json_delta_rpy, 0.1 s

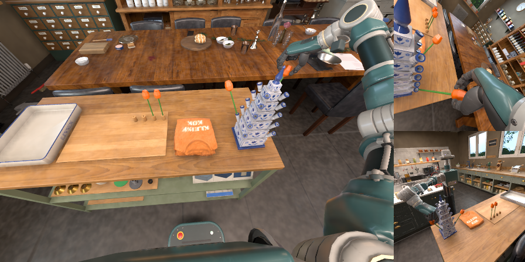R 653 -423 306, 11 -6 -99, 63 78 3, 23, tips 15 25 124, 24 61 125, 6 65 125, -10 43 56, -22 42 51. Base. Camera 127 -11 641, 59 -4 -81, -7 -100 0

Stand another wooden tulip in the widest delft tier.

{"arm": {"position": {"x": -1.9, "y": 0.8, "z": -2.5}, "grip": 0.09}}
